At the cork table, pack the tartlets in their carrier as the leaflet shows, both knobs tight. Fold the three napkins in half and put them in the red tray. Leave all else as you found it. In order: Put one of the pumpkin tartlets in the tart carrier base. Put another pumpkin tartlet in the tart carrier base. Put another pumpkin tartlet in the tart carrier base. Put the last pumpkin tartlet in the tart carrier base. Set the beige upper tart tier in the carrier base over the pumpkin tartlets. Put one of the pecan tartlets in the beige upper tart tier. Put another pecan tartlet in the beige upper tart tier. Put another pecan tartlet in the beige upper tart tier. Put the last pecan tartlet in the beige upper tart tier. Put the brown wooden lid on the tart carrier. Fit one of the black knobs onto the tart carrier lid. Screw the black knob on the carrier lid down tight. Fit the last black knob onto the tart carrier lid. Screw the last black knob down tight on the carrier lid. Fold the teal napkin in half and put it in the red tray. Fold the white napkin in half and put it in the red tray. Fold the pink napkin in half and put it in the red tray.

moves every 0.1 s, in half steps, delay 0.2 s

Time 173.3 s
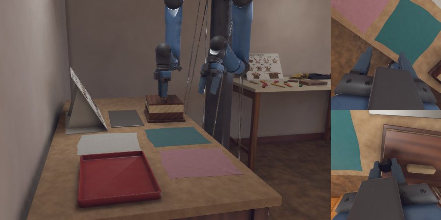C514 R501579647499600500456500590028e514543723 L550564590476590463438515577064e604543673

hold
R504502504
R509502505
R513504506
R516504509500500497500
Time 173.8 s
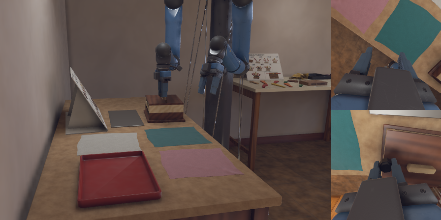C514 R502579647500600500456500590028e514543723 L550564590476590463438515577064e604543673

R516508509
R513510509
R509510505
R506510503
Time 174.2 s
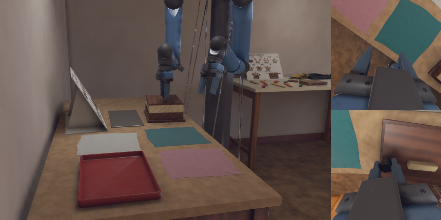C514 R505580649501600500456500590028e515543725 L550564590476590463438515577064e604543673

hold
hold
hold
R500500500
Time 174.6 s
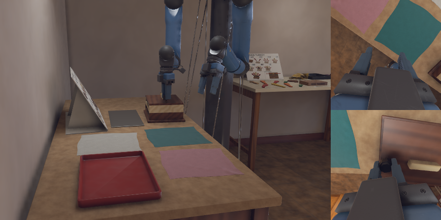C514 R506583650501600500456500590028e515543727 L550564590476590463438515577064e604543673

R500502500
hold
R500502500
R500504500
hold
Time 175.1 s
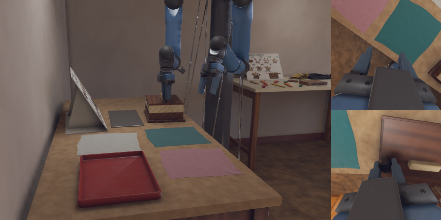C514 R506583650501600500456500590028e515543727 L550564590476590463438515577064e604543673

R500502500
R500502500
R500504500
hold
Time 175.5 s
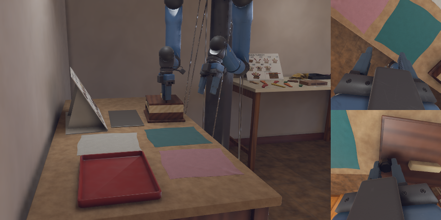C514 R506584650501600500456500590028e515543727 L550564590476590463438515577064e604543673

R499502501
R499504501
R500504500
R500502500
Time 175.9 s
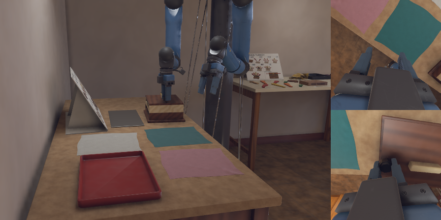C514 R506584650501600500456500590028e515543727 L550564590476590463438515577064e604543673

R500502500
R500504500
hold
R500502500
